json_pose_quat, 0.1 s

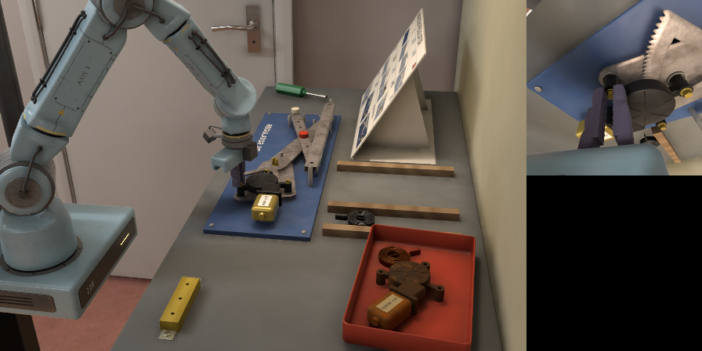R 431 255 54, 0 0 -100, 33 94 0, 9. Base. Camera 769 -1007 727, -19 87 -46, 98 20 -4
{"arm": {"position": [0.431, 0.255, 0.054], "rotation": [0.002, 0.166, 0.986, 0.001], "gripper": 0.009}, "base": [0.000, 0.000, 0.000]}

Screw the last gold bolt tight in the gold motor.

{"arm": {"position": [0.432, 0.255, 0.053], "rotation": [0.000, 0.312, 0.950, 0.001], "gripper": 0.000}}
